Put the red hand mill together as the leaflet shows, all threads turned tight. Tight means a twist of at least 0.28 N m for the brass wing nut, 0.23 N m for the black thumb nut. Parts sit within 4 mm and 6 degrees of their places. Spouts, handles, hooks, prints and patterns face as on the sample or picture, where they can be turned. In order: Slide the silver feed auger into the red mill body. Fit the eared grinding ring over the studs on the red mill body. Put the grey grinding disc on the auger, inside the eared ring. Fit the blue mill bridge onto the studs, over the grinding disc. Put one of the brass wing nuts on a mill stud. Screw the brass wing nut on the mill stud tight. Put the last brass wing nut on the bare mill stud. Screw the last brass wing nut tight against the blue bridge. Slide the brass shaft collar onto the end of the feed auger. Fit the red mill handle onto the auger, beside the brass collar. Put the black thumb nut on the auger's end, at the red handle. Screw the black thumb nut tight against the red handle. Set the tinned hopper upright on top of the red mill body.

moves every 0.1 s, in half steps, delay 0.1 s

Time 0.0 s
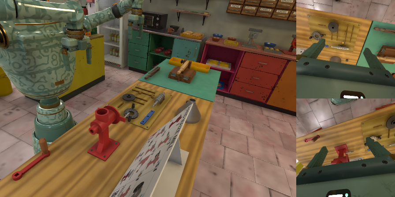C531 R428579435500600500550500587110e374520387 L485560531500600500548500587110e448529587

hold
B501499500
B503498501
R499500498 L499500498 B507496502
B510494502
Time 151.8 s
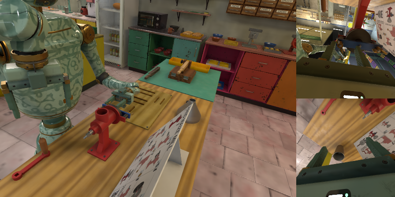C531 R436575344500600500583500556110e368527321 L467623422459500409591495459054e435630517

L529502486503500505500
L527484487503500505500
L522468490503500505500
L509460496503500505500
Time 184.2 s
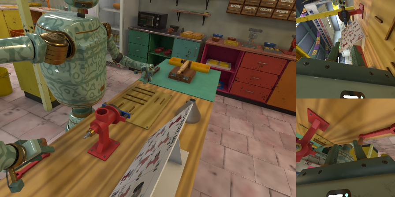C531 R416635357517572567416546471042e367548356 L504620503483500401538592494034e449614589

R473512499489526524500
R473512499492528523500
R473512499491528520500
R473512499490530522500
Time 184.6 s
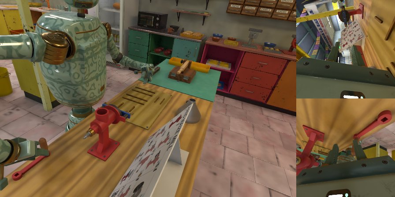C531 R410638357517580558405529487042e363544359 L504620503483500401538592494034e449614589

R473510499491530520500e480486519
R473510499489530519500e479488520
R473512499490530517500
R472512500490530517500
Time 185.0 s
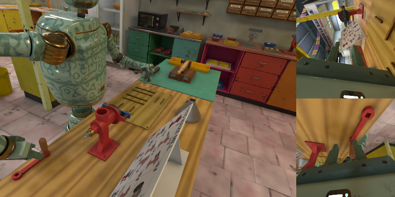C531 R404641357516587547401514508042e359541363 L504620503483500401538592494034e449615589

R471510498490532517500
R473510499491532516500
R475510500490530513500
R476510498490528513500
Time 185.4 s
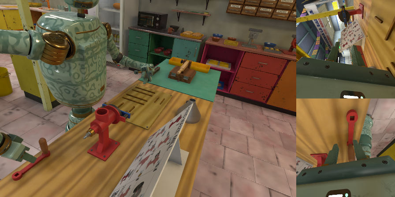C531 R399643356516592537405504531042e356537367 L504620503483500401538592494034e449615589

R480508498494522510500
R489504499496514507500e494498506
R496502500496508502500e494498506
R497500501
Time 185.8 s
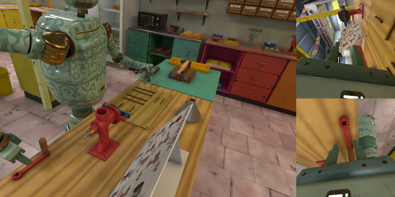C531 R396644356515594531409501542042e355535368 L504620503483500401538592494034e449615589

hold
hold
R498510499
R496522500502498501500
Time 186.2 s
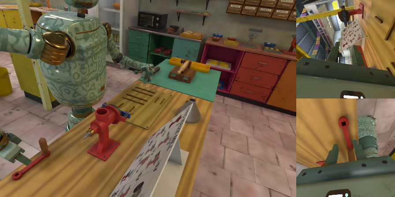C531 R395645356515594531410501543042e356536368 L504620503483500401538592494034e449615589

R495534501
R494542503
R495540501e505530487
R497534501e504526489
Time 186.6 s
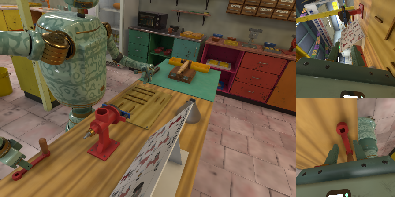C531 R394654356515594532409500542042e357541364 L504620503483501401538592494034e449615589

R500524500e505518491
R498516499
hold
hold
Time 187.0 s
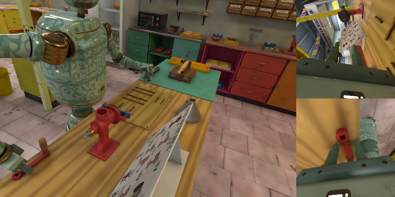C531 R394658356515594532409500542042e358544363 L504620503483500401538592494034e449615589

R500500500499500502460
R500500500499500502460
R500498500500500500470
hold
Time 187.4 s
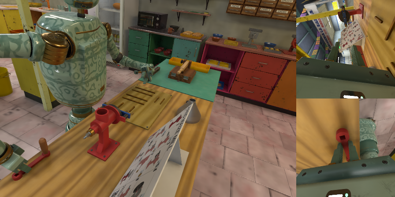C531 R394658356514594531409500542017e358544363 L504620503483501401538592494034e449615589

hold
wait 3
R501498503
hold
hold
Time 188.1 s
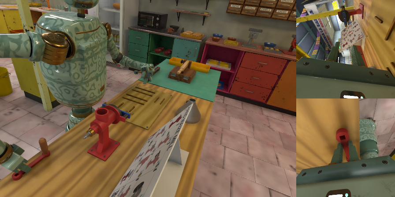C531 R394658357514594531409500542017e358544363 L504620503483500401538592494034e449615589

hold
R500490500
R500478500503504499500
R499462502506510501500
R499446502507518504500
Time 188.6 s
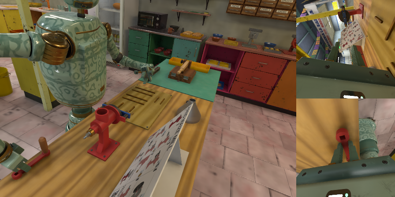C531 R394656357514594531410499543017e358542364 L504620503483500401538592494034e449615589

R506440501512524507500
R510444499515530506500e495478513
R518460496517532507500e497490505
R524476495516532509500e506500494
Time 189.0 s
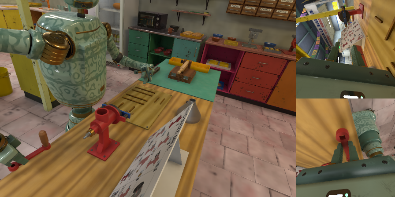C531 R396642356517592536421490561017e356535367 L504620503483500401538592494034e449614589

R527486493517532510500
R527488493517532510500
R530488492517532510500
R529488493517530510500
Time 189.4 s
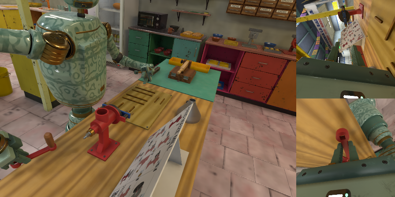C531 R401640355519589542437478574017e359536365 L504620503483500401538592494034e449614589

R527488493516530512500
R527490493516530512500
R530490492516530512500
R529488493518528513500
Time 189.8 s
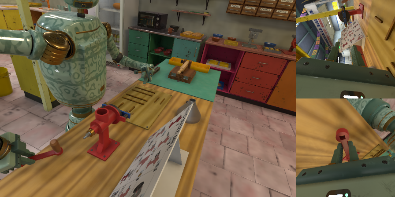C531 R408637353522584549462461584017e364537360 L504620503483500401538592494034e449614589

R529488493518528513500
R529488493518530513500e514512487
R529488493518528513500e514514487
R529488493518526513500e517510487
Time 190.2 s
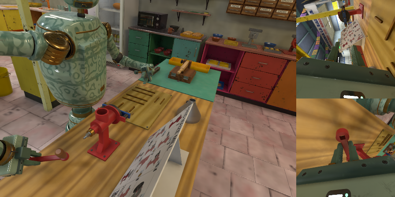C531 R415635351525580555486447584017e368539357 L504620503483501401538592494034e449615589

R528490495519528515500e520510486
R529488493519528515500
R529488493519526515500
R529488493519526515500
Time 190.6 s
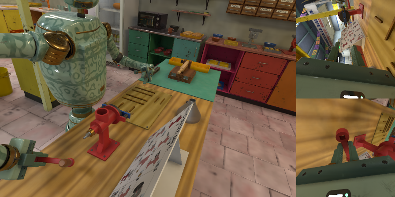C531 R421633349528575560511435575017e373541353 L504620503483501401538592494034e449615589

R528490495518524517500
R530490496520524518500
R530490496521524516500
R530488496521524516500
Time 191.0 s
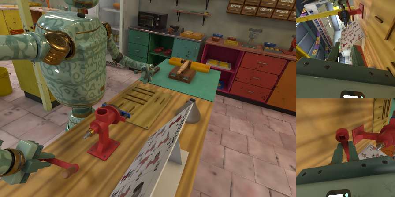C531 R428631348529570566534428561017e378543350 L504620503483501401538592494034e449615589

R528488495520524518500
R531488494519524520500
R531490494520524521500
R530490496521522519500
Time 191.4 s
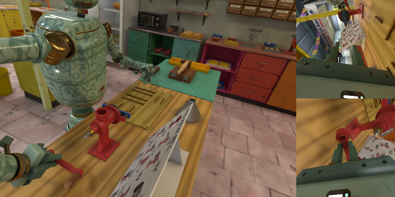C531 R435629347532564570555427541017e383546348 L504620503483501401538592494034e449615589

R529490498520522518500
R530490496519522520500
R531490497520520521500
R531490499522520522500
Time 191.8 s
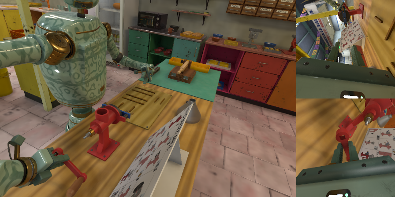C531 R440627346534559574570432522017e386548347 L504620503483501401538592494034e449615589

R531492499522520522500
R530492501520518521500
R527494506520518521500
R523496508521518524500
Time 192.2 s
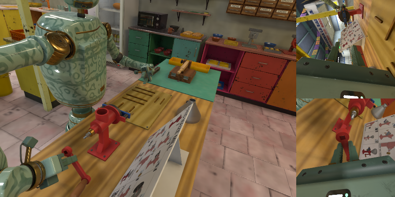C531 R448626346536551578584445498017e392553345 L504620503483501401538592494034e449615589

R511502513521518524500
R497506517521516524500
R488506516519514520500
R485504514516512516500
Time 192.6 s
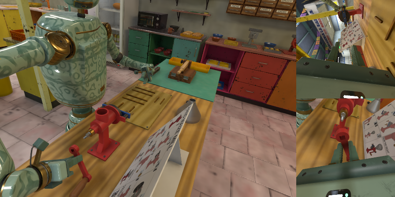C531 R450627349537545581591464479017e393554345 L504620503483501401538592494034e449615589

R483504513516510516500
R486502513513510517500
R492502514513508514500
R493502517513508514500
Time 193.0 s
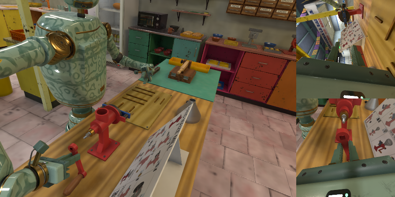C531 R447628352539540583592478468017e395553344 L504620503483501401538592494034e449615589

R496500516511508513500
R500500521511508513500
R506498526513508514500
R508498526513506514500
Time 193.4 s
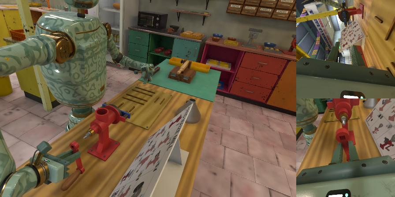C531 R447628356540536584592491461017e402549344 L504620503483501401538592494034e449615589

R508498523509504512500
R505498515505504507500
R501498507502502504500
hold
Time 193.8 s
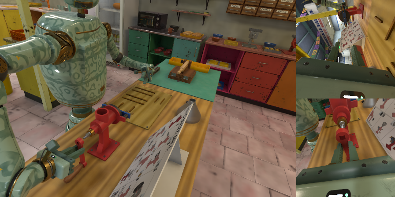C531 R449628361540534585591500458017e407547344 L504620503483500401538592494034e449615589

hold
hold
hold
R501498503e507498499
R504498505498500499500e516494500
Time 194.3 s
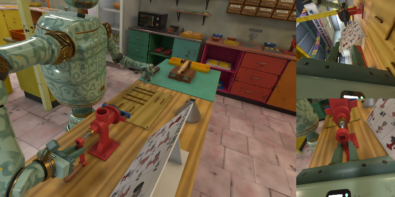C531 R449628361540534585591500458017e408546344 L504620503483501401538592494034e449614589

R506498506497500498500
R507496508496500500500
R504496509
R504496509e511492501
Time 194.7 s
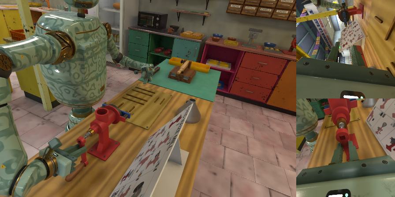C531 R450628362540536585591499458017e410544344 L504620503483500401538592494034e449614589

R504498509e513496501
R506498510e513496501
R503498511e509496500
R503498511e506494501
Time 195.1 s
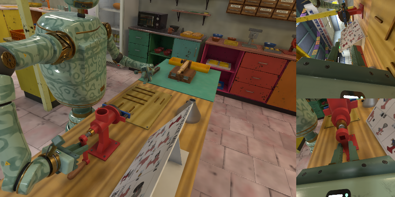C531 R452628364540536585591499458017e413543344 L504620503483501401538592494034e449614589

R503498511e511494501
R504498509e511496501
R506498510e509498500
R503498511e509498500
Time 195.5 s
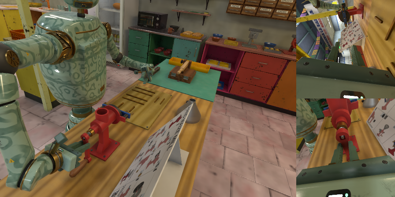C531 R453628367540536585591499458017e415542344 L504620503483500401538592494034e449614589

R503498511e511496501
R503498511e511496501
R504498509e506496501
R504498509e509500500
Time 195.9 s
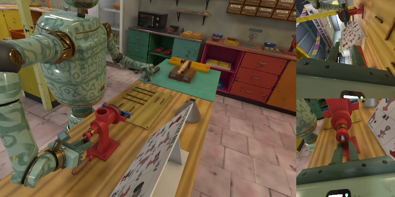C531 R454628369540536585591499458017e416541345 L504620503483501401538592494034e449614589

R503498511e511498501
Re506498501
R500498500
hold
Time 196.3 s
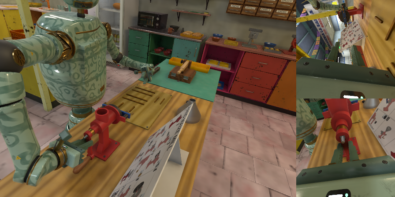C531 R454628370540535585591499458017e417541345 L504620503483501401538592494034e449615589

hold
hold
hold
hold
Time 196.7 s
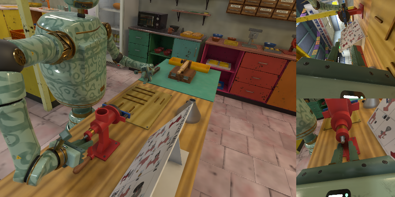C531 R454628370540536585591499458017e418541345 L504620503483501401538592494034e449615589

R500498504513500494500e490526494
R501498505523500488504e483548490
R501500503517500491500
R500498500504500498508
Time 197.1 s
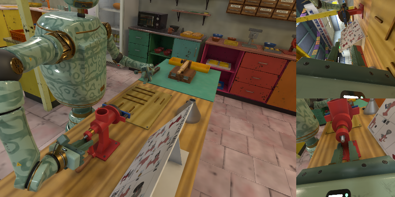C531 R454628370541524588591498458018e415548344 L504620503483501401538592494034e449614589

hold
R499500502500500500510
R499500502
hold
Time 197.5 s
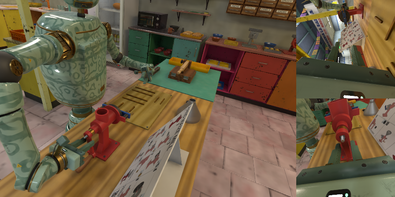C531 R454628370541524588591498458028e415548344 L504620503483500401538592494034e449614589

hold
hold
R500500500500500500491
hold
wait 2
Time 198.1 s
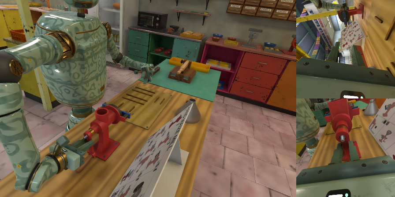C531 R454628370541524588591498458019e415548344 L504620503483500401538592494034e449614589

hold
R500498500500500500521
hold
hold
hold
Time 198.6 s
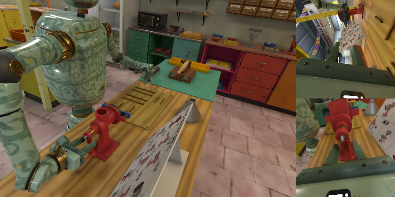C531 R454628370541524588591498458040e415548344 L504620503483500401538592494034e449614589

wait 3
R497500501
hold
hold
R500500500
hold
hold
R495500493
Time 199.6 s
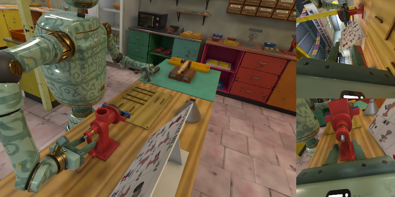C531 R454628370541524588591498458040e415548344 L504620503483500401538592494034e449614589

R491498483
R486490471
R482482462
R482468460
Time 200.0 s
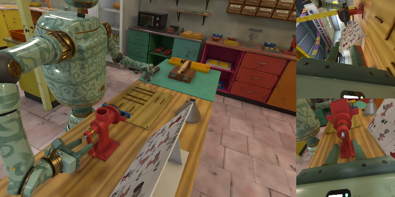C531 R451626364541524588591498458040e414547344 L504620503483500401538592494034e449614589

R482456462
R486440471
R491430483
R495418493
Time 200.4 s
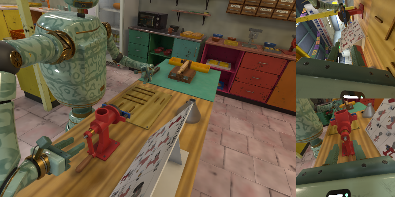C531 R448613358541525588591498458040e417538345 L504620503483500401538592494034e449614589

R498412499
R499410502
R499418502503498499500
R500438500
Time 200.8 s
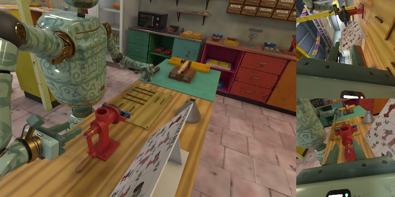C531 R448595357541525588591498458040e419523351 L504620503483500401538592494034e449614589

R502458501
R501480503
hold
hold
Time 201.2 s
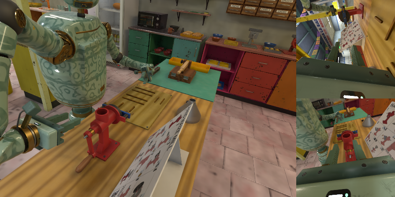C531 R448590357541524588591498458040e418520353 L504620503483500401538592494034e449614589

B500501500
B503508504
B508521510
R503496506 B514534516
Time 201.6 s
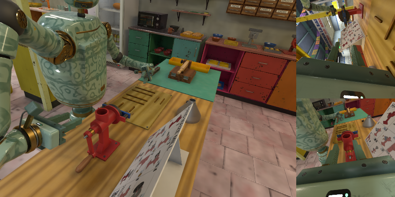C531 R452590361540523589591498460040e422520356 L505620507485501401539592495034e449614594

B518545521
B519551524
B519552525
B518548522
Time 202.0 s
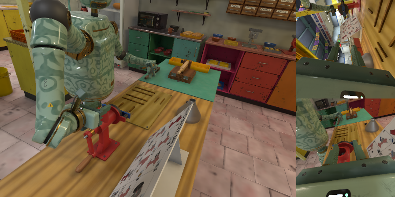C531 R472589385533524591594498466040e443520378 L516620535492500400539592497034e453614616

B514538518
B510526512
B505511505
hold
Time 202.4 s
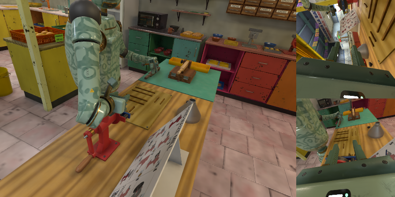C531 R483589400530524592595498470040e454520390 L521620551495500400539592498034e455614629

B500500501
B500502501
B501503501
B502504502
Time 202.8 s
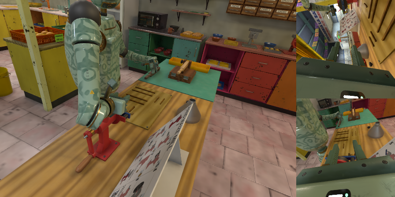C531 R483589399530524592595498470040e454520391 L520620551496500400539592499034e455614629

B502505502
B502505502
B502506503
B503507504
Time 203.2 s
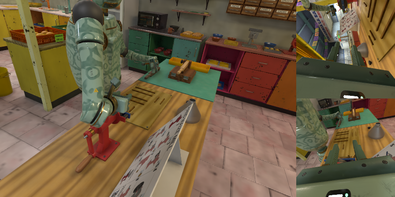C531 R485590402529524593596498471040e456520393 L521620553496501400539592499034e455614632

B503507504
B503508503
B503508504
B503509504
